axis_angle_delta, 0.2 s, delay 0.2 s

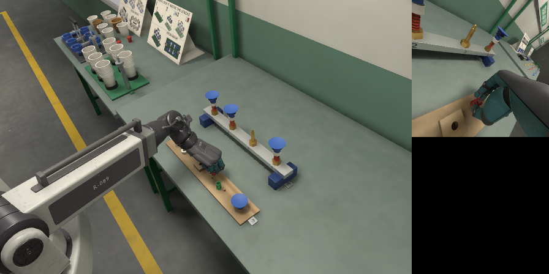R 539 237 42, 0 0 -100, 77 -64 0, 16, tips 15 31 122, 24 62 123, 6 64 123, -9 31 79, -18 32 70. Base. Camera 396 -449 862, 14 71 -69, 94 -32 -13

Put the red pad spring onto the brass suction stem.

position: 0.1 0.0 0.4; gripper: 0.0; thumb: 0.2 1.4 -0.5; index: -0.1 -0.7 -0.2; middle: 0.0 -0.8 -0.3; ring: 0.0 -0.1 -0.4; little: 0.1 0.0 -0.3
